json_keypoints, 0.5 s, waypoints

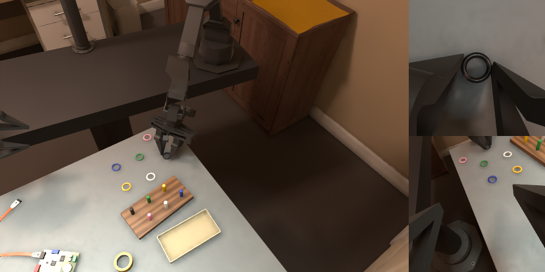R 327 -209 183, 8 86 -51, 100 -7 4, 66. L 399 132 13, 22 -30 -93, -80 -60 0, 27. Camera 927 -6 761, -56 29 -77, 42 91 3
{"right": {"points": [317.9, -312.0, 243.6, 284.4, -206.2, 181.0, 370.2, -212.1, 184.2]}, "left": {"points": [372.7, 168.7, 124.4, 380.4, 118.2, 13.3, 418.1, 146.3, 13.1]}}

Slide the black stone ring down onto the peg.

{"right": {"points": [317.8, -311.8, 243.9, 284.3, -206.1, 181.1, 370.1, -211.9, 184.4]}, "left": {"points": [382.4, 161.0, 178.2, 391.9, 111.8, 67.0, 426.5, 137.7, 66.9]}}
